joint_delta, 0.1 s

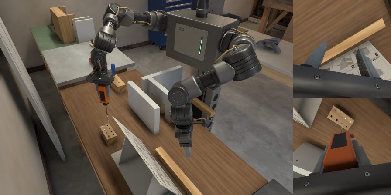R joints 109 7 -121 66 -70 28 115, 636 -142 310, 1 0 -100, 56 -83 0, 42. L joints 107 28 -134 89 -69 19 -89, 528 345 215, -18 17 -97, 82 57 -5, 63. Torso joints 808. Base. Camera 1077 674 937, -54 -60 -59, -74 68 -1

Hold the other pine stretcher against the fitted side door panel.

R502500501501499501500490 L478488498499498433378495 T499
